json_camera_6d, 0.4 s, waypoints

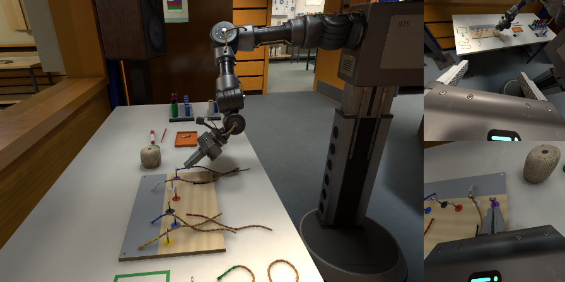R -80 80 898, -74 67 9, -25 -40 88, 3. L 712 -195 470, -79 40 46, 35 -34 88, 110. Camera 492, -2 -91 -42
{"right": {"position": [-0.080, 0.080, 0.898], "rotation": [-0.628, -0.626, -0.462, -0.251, -0.400, 0.882], "gripper": 0.003}, "left": {"position": [0.712, -0.195, 0.470], "rotation": [-0.503, -0.854, -0.129, 0.346, -0.336, 0.876], "gripper": 0.110}}

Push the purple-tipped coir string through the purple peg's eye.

{"right": {"position": [-0.090, 0.080, 0.897], "rotation": [-0.628, -0.627, -0.462, -0.251, -0.399, 0.882], "gripper": 0.000}, "left": {"position": [0.712, -0.195, 0.470], "rotation": [-0.503, -0.855, -0.129, 0.346, -0.336, 0.876], "gripper": 0.110}}
